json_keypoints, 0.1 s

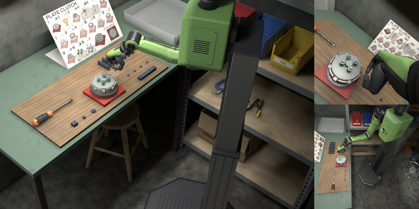R 477 -245 981, -3 3 -100, 94 -33 -4, 0, tips 17 34 106, 19 55 108, 6 45 63, -10 43 56. Base. Camera -66 1321 2317, 15 -71 -69, -97 -24 4
{"arm": {"points": [480.9, -249.2, 1100.9, 467.3, -242.1, 981.4, 486.6, -248.9, 980.6], "thumb": [17.4, 34.5, 106.5], "index": [18.6, 55.2, 108.2], "middle": [6.0, 44.8, 62.7], "ring": [-10.4, 43.1, 55.5]}, "base": [0.0, 0.0, 0.000]}

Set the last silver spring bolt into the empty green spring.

{"arm": {"points": [518.8, -211.9, 1110.7, 503.3, -204.5, 991.5, 522.7, -209.1, 990.4], "thumb": [18.1, 39.6, 104.3], "index": [19.6, 50.2, 105.3], "ring": [-10.4, 43.2, 55.5]}}
